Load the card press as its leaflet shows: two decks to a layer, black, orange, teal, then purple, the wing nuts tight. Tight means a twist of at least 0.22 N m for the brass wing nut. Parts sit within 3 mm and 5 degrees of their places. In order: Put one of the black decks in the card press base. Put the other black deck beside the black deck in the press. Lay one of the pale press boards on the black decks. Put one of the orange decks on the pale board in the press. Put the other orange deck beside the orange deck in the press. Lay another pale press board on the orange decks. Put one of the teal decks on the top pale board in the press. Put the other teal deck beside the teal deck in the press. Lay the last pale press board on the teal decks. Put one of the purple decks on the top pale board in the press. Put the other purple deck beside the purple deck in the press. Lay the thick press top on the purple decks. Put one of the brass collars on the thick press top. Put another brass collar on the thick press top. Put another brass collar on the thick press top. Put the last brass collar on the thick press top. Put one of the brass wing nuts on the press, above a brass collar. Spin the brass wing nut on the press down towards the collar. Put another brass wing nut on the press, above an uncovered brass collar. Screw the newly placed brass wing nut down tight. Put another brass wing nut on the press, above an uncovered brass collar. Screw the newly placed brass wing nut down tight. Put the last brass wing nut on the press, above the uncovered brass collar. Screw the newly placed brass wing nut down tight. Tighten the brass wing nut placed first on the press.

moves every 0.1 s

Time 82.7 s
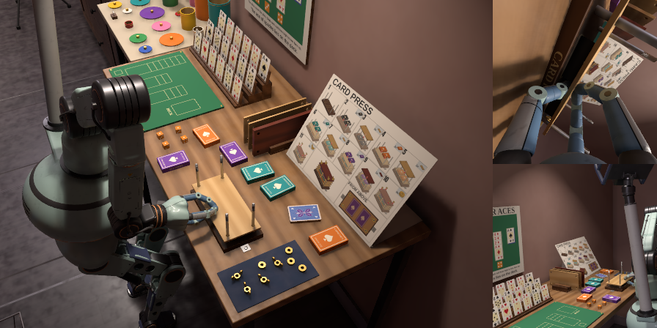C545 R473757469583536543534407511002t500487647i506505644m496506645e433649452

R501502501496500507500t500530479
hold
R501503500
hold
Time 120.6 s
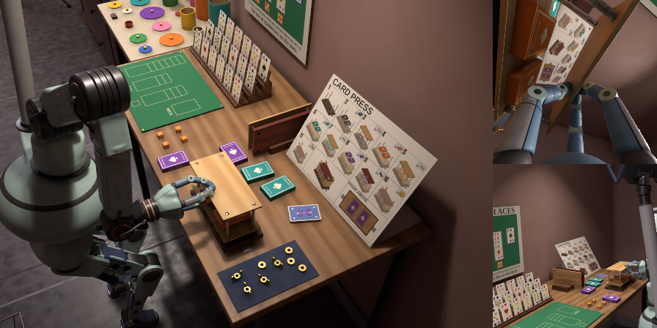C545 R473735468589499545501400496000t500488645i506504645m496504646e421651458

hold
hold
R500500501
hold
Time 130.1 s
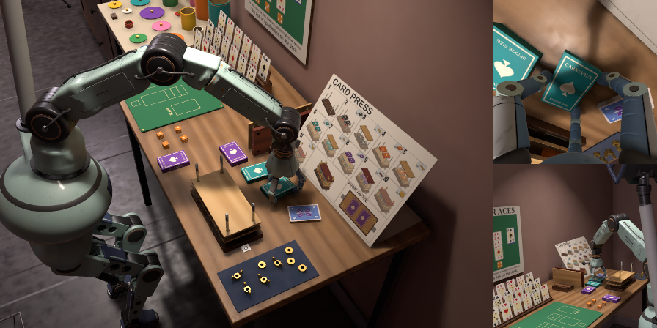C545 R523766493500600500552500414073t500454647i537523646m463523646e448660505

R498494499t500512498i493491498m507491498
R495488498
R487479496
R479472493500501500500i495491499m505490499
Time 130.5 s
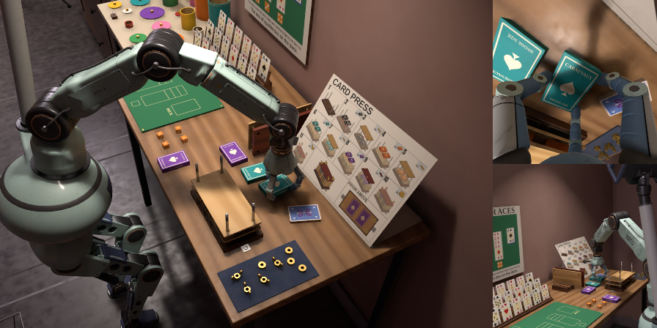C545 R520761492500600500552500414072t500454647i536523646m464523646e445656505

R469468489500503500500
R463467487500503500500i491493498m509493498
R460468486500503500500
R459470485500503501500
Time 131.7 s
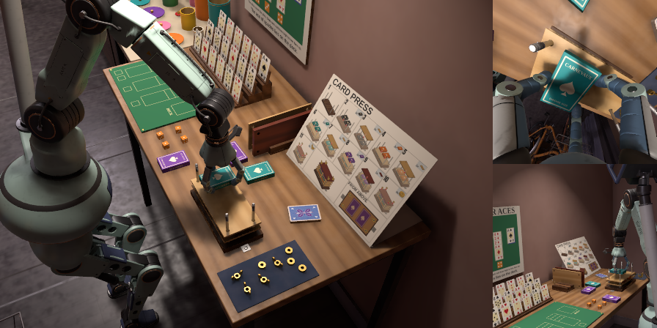C545 R479741479500600500543500410067t500453647i532522646m468522645e414626506

hold
R500500500
hold
Ri499490499
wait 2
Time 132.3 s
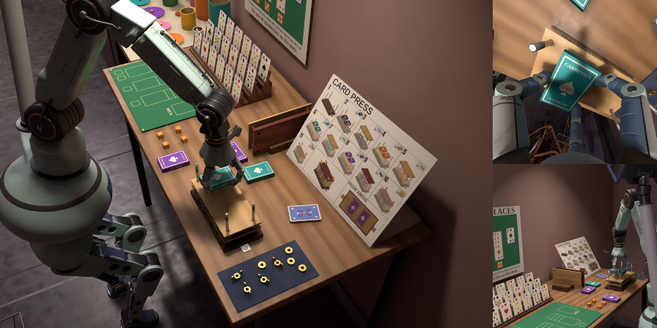C545 R478741479500600500543500410067t500453647i532521646m468521645e414626506

R500502499i500491499m500492499
R501505499500499500500
R501510499501499501500
R501514498501499501500m499491500
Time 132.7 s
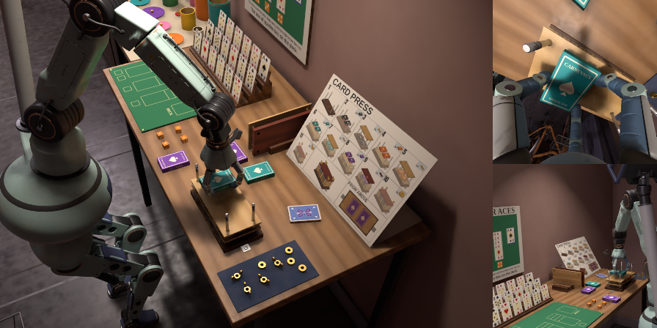C545 R479744479499600501544501410067t500452647i533521646m468521645e416627505

R501514498
R500513499500499500500
R500508500
R500504500
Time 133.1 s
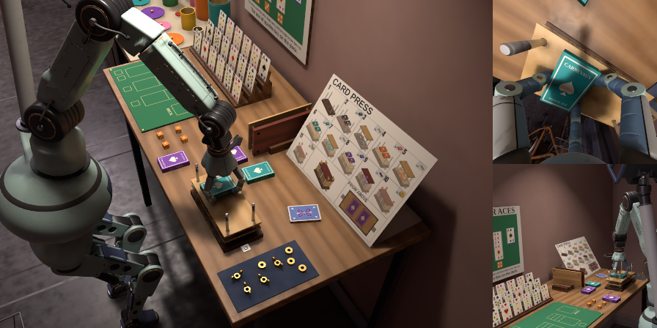C545 R479749478499600501545501411067t500452647i533521646m468521646e419629504

hold
hold
hold
R500501500t500507500i500496500m500496500
Rt500499500i499500500m500499500
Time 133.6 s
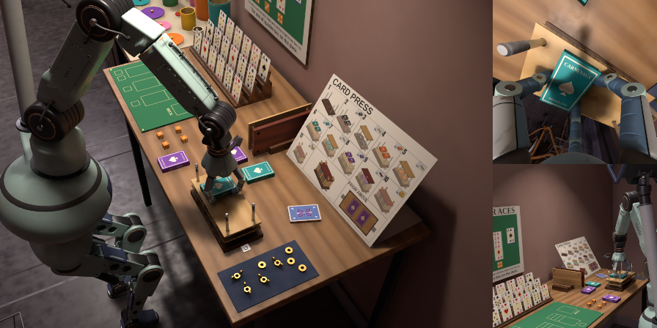C545 R479749478499600501545501411068t500452647i533522646m468521646e419629504

Rt500498500i502501500m498501500
Rt500496500i504502500m496502500
Rt500491500i514506500m485507500
Rt500491499i515506500m484507500
Rt500497499i510504500m490504500
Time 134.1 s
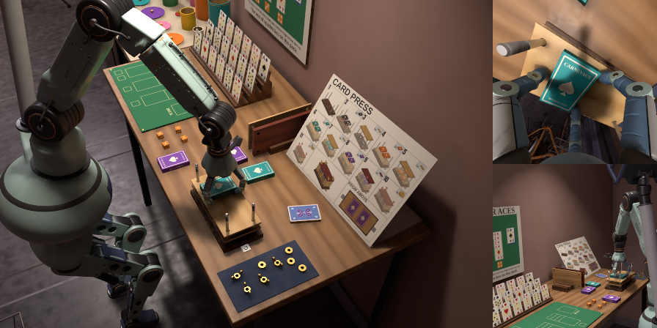C545 R479749478499600501545501411091t500443647i543527646m456527646e419629504

Rt500502500i504501500
R500496500
R500489500
R500477500t500501500
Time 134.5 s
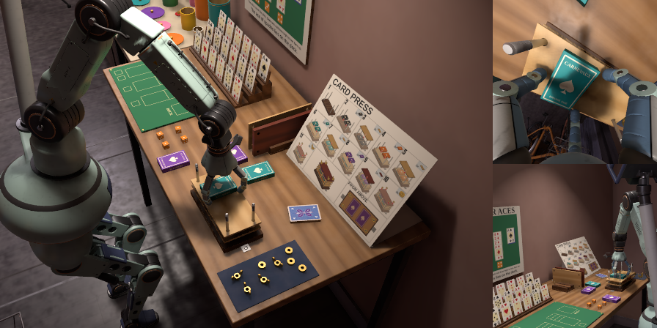C545 R479747478499600501545501411094t500444647i547528646m453528646e418629504

R500463501500501500500
R504457504
R511460509500502500500
R520474517500503500500
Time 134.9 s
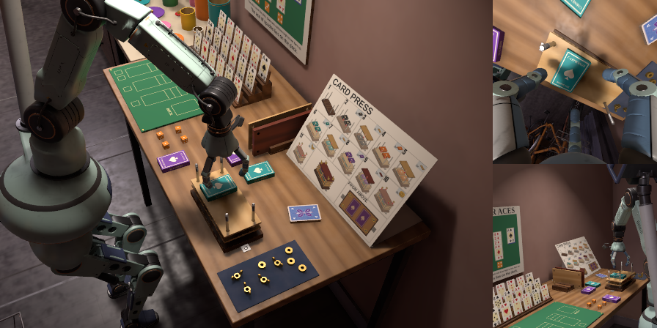C545 R481731480500600501544501410094t500445646i547528646m453528646e411624507

R527494525500503500500
R531513531500503500500
R531528532500503500500
R529536532500503500500
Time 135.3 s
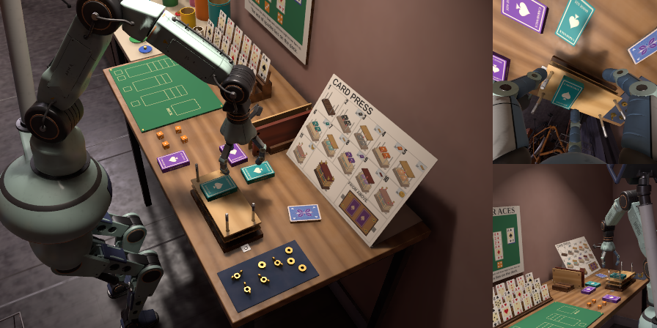C545 R494734493499600500539501408094t500445646i547528646m453528646e420629509

R527538531500503499500
R526538529500502499500
R524537526
R519532520
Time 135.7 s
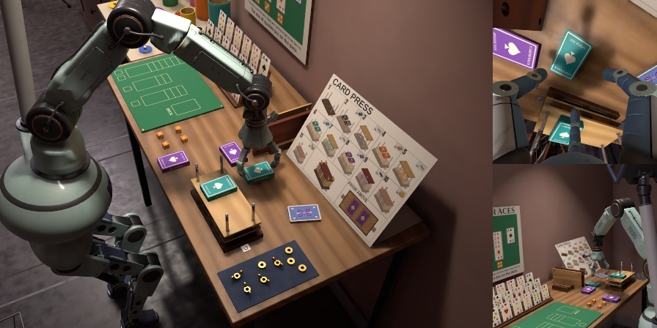C545 R505750505499600500537500407094t500445646i547528646m453528646e433640513

R511523512
R505512505
hold
R500501500
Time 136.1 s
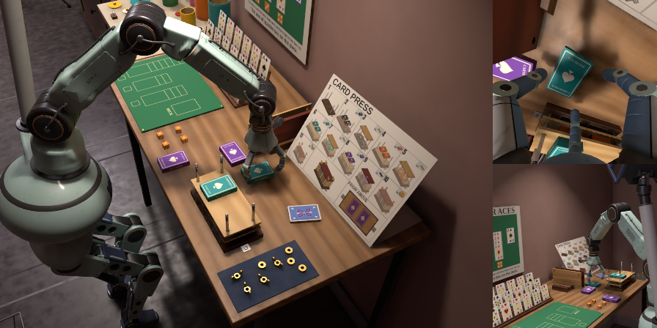C545 R508757509500600500537500407094t500445646i547528646m453528646e437644514

hold
hold
hold
R499505500
R499510500
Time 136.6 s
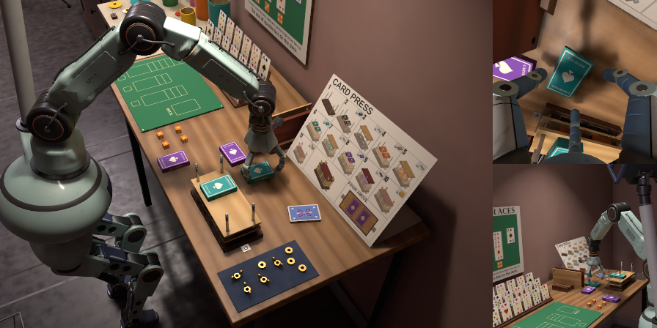C545 R508757509500600500537500407094t500445646i547528646m453528646e437644514

R500516501
R500519501
R500517501
R500511500
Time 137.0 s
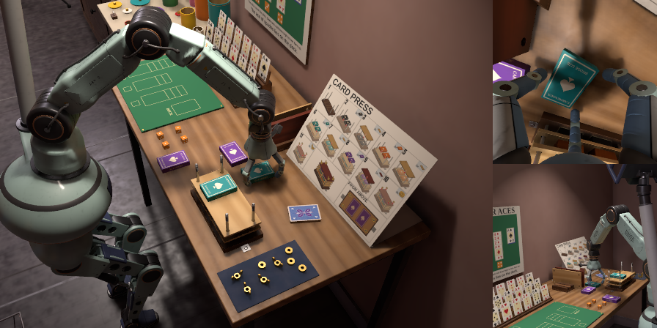C545 R507765509500600500537500407094t500445646i547528646m453528646e440648514

R500505500
hold
hold
hold
Rt500512500i489493500m510493500
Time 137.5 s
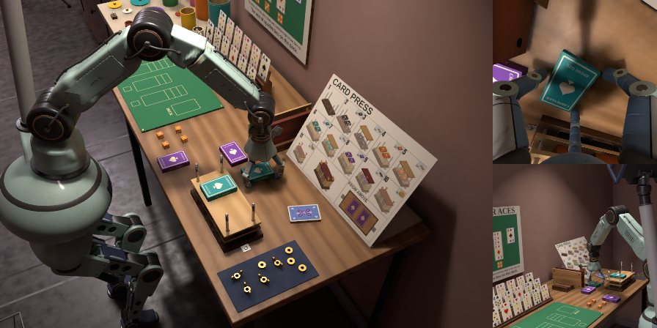C545 R507766509500600500537500407094t500445646i547528646m453528646e440648514

hold
Rt500512500i490494500m510494500
Rt500501500i499499500m501499500
Rt500504499i497496499m504496499
Rt500508499i492493499m508493499
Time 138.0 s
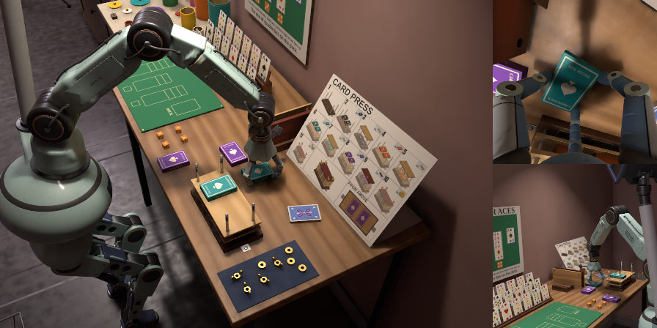C545 R507766509500600500537500407076t500453647i539523646m461524646e440648514

R500497500500499500500t500510498m509493498
R500491500500497500500t500512498i490492498m509492498
R500484500500491500500t500513498i493493498
R500476500500483500500t500512499i496493499m506491499
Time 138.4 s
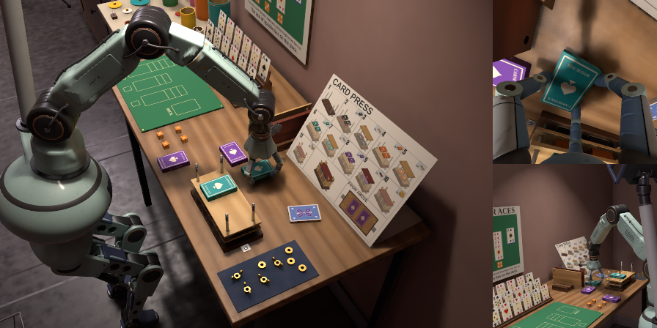C545 R507762509500600500543500410069t500453646i533521646m465523646e439647514

R500472500500475500500m505490499
R500473500500468500500i499492499m503490499
R500474499500465500500
R499475499500464500500
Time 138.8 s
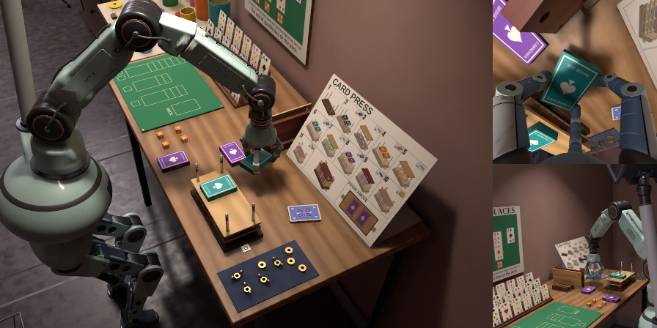C545 R508751509500600500578500437069t500452647i533521646m466522646e434641514

R497478497500463500500t500512498i500492499m502490499
R496482493500463500500
R493488487500463501500
R491493482500464501500
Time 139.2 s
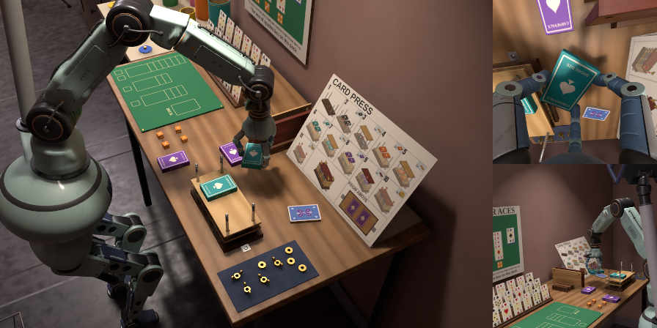C545 R506743506500600500599500488069t500452647i533520646m466521646e430638513

R489497479500463500500
R488498478500464500500
R488498478500463500500
R488498477500463500500
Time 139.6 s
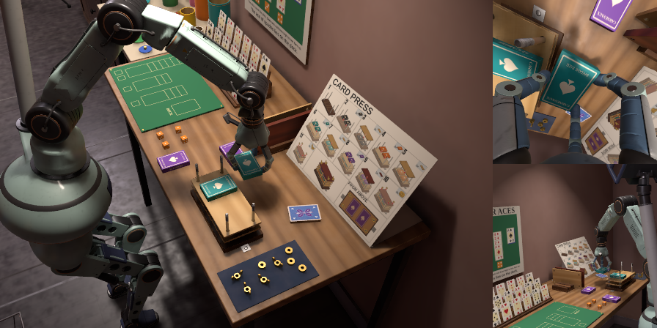C545 R501742496500600500591500542069t500451647i533520646m466521646e427635510

R488498477500463500500
R488498478500464500500i501492500m501491499
R488498478500463500500
R488499478500463500500
